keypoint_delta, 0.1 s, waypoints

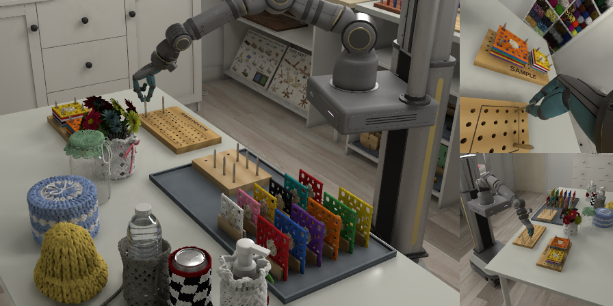R -247 744 1828, 0 100 0, -100 0 6, 0, tips 13 30 104, 14 45 106, 5 37 60. Base. Camera 828, 1 45 89, 100 -1 0

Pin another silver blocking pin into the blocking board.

R500502500505500499496500499t501504499i501498500m500500501
